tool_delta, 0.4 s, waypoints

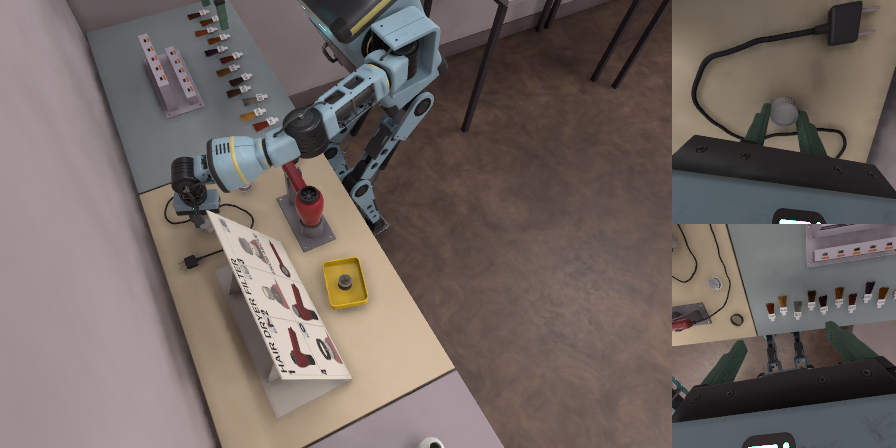R -324 781 1155, 0 100 0, -52 0 85, 110. L -369 1135 726, 0 100 0, -100 0 -8, 36. Base. Camera 1165, -1 84 54, 100 1 0

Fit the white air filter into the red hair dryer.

R500500500 L500500485500500500495 B500500500
